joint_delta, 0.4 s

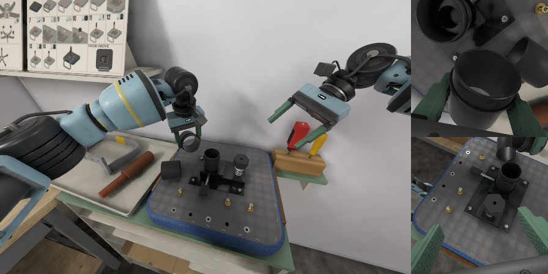R joints 142 53 -107 88 -35 79 -85, 503 -218 283, -10 67 -73, 90 37 22, 92. L joints 117 14 -77 73 -95 100 -98, 584 59 187, 10 -2 -99, -40 91 -6, 62. Torso joints 436. Base. Head 0 35. Camera 185 0 485, 82 0 -57, 0 -100 0

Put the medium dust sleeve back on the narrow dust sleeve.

R457511491549569327600503 L487501542472559511738490 T501 B500500500
